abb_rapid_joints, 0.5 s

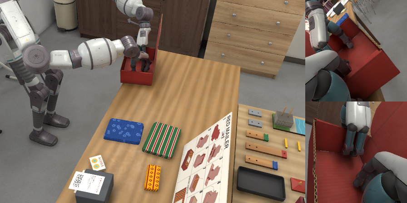R joints 58 30 -54 85 65 -58 -26, 722 -40 23, 0 0 -100, 46 89 0, 56, tips 21 20 154, 30 96 155, 6 97 155. L joints 55 38 -52 90 73 -57 -51, 703 123 24, 18 3 -98, -18 98 -1, 19, tips 22 -43 151, 29 -83 153, 6 -82 153. Torso joints 524. Base. Camera 1076 -1407 1050, -14 73 -66, 97 25 8
T_ROB_R: MoveAbsJ [58.4,29.7,-54.3,85.0,64.7,-58.3,-25.6], vmax, fine, tool0;
T_ROB_R: g_MoveTo 55.5;
T_ROB_R: Set_thumb [21.3,20.4,153.9];
T_ROB_R: Set_index [29.7,95.9,154.8];
T_ROB_R: Set_middle [5.6,96.7,154.7];
T_ROB_L: MoveAbsJ [55.4,38.4,-52.4,89.9,73.1,-56.7,-50.8], vmax, fine, tool0;
T_ROB_L: g_MoveTo 18.9;
T_ROB_L: Set_thumb [21.6,-43.4,151.5];
T_ROB_L: Set_index [29.2,-82.8,153.3];
T_ROB_L: Set_middle [5.9,-82.5,152.7];
Set_torso [524.3];
Set_base [0.0,0.0,0.0];

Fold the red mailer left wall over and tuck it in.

T_ROB_R: MoveAbsJ [57.7,29.2,-54.7,83.4,64.1,-57.0,-26.5], vmax, fine, tool0;
T_ROB_R: g_MoveTo 57.3;
T_ROB_R: Set_thumb [22.0,23.0,153.3];
T_ROB_R: Set_index [28.9,104.6,155.6];
T_ROB_R: Set_middle [6.4,96.6,154.9];
T_ROB_L: MoveAbsJ [55.1,39.3,-51.1,90.1,75.9,-56.3,-52.8], vmax, fine, tool0;
T_ROB_L: g_MoveTo 0.0;
T_ROB_L: Set_thumb [24.6,-69.9,141.7];
T_ROB_L: Set_index [29.3,-66.2,149.1];
T_ROB_L: Set_middle [5.8,-73.2,150.2];
Set_torso [522.9];
Set_base [0.0,0.1,0.0];
